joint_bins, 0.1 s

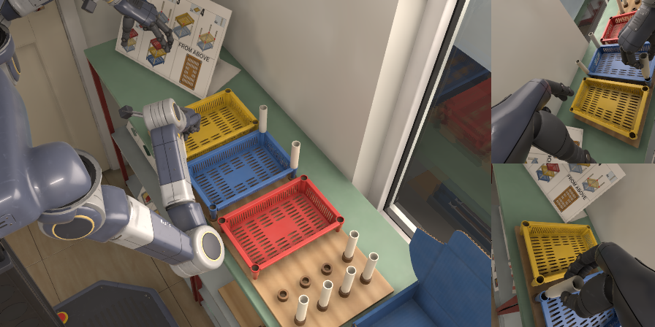R joints 18 40 -73 105 26 -78 25, 417 62 180, 0 0 -100, 74 67 0, 14, tips 16 30 124, 23 60 125, 6 59 125, -10 43 56, -22 42 51. L joints 75 77 -70 103 93 -77 -19, 458 280 328, 0 0 -100, -73 69 0, 96, tips 15 12 123, 24 -105 124, 6 -106 125, -10 -40 66, -21 -39 60. Torso joints 673. Base. Camera 37 -785 1215, 36 52 -78, 82 -57 0

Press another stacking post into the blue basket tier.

128 128 128 128 128 128 128 1 128 128 128 128 128 128 128 128 128 128 128 128 128 128 128 128 128 128 128 128 128 128 255 128 128 128 128 128 128 128 128 128 128 128 128 128 128 128 128 128 128 128
